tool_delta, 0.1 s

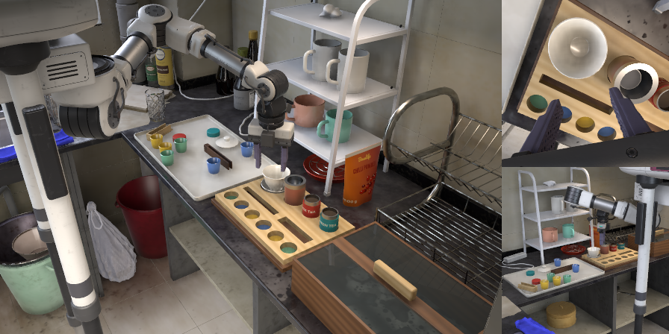R 48 657 1114, 1 100 1, 96 0 -28, 57. Base. Camera 784, 0 51 86, 100 1 0

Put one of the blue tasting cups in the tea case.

R526454500500499505500 B500500500
